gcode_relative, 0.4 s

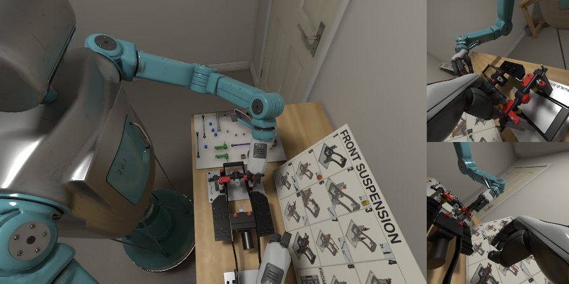R 528 -206 146, 35 44 -82, 29 78 55, 12, tips 15 33 124, 21 60 125, 4 60 125. L 483 -3 115, 1 -3 -100, 11 99 -3, 0, tips 8 -36 125, 23 -53 126, 7 -45 70. Base. Camera 405 -289 732, -6 55 -83, 100 3 -6

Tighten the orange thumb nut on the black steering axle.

T1 G91 G1 X0.0 Y0.0 Z0.0 A0.0 B0.0 C0.0 S11.9
T2 G91 G1 X0.0 Y0.0 Z0.0 A0.0 B0.0 C0.0 S6.2
T2 M100 (thumb) 6.0 7.0 0.6
T2 M100 (index) -6.3 -6.8 0.1
